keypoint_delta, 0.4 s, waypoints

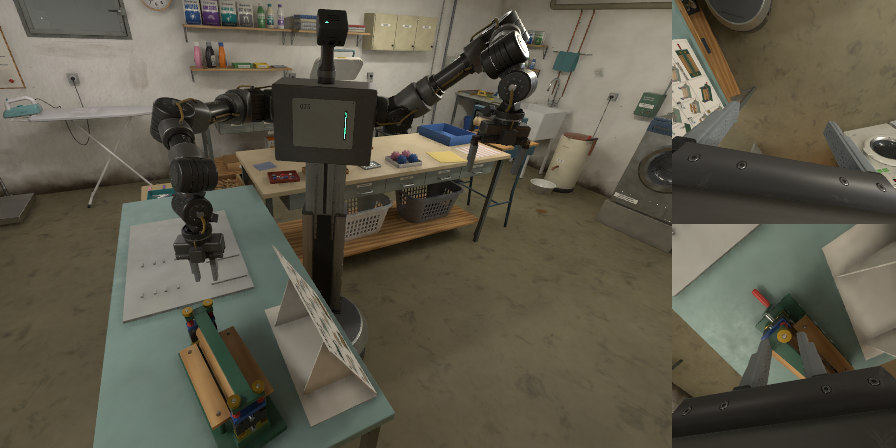R -318 588 674, 0 100 0, 99 0 13, 34. L 437 313 836, 0 100 0, 100 0 -6, 110. Base. Camera 1668, 2 52 85, 100 -5 0

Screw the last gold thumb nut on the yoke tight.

R501471528501499498501499499 L499499500 B500500500
